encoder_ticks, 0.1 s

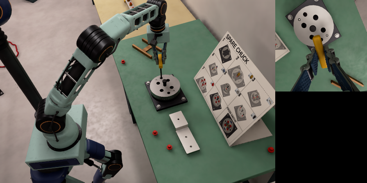R joints -4 38 49 81 152 -74 149, 480 318 180, 0 1 -100, -100 7 0, 17. Torso joints 330. Base. Camera 416 -611 1015, -5 66 -75, 99 -6 -12
2002,2478,2604,2967,3773,1211,3741,17,330,0,0,2048

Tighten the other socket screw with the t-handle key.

2006,2481,2614,2962,3768,1203,3703,0,330,0,0,2048
